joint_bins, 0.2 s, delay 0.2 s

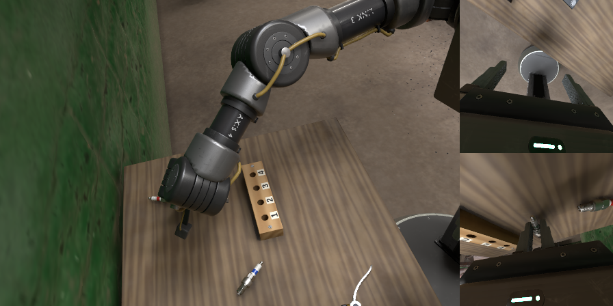R joints 96 4 -147 50 -82 35 -106, 587 -337 29, -30 -39 -87, 79 -61 0, 15. L joints 121 21 -94 134 -74 26 -154, 366 124 221, 0 0 -100, 0 -100 0, 110. Torso joints 650. Base. Camera 716 167 718, -24 -63 -74, -86 50 -14

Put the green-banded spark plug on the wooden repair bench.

125 126 126 125 128 128 128 0 128 128 128 128 128 128 128 255 128 128 128 128
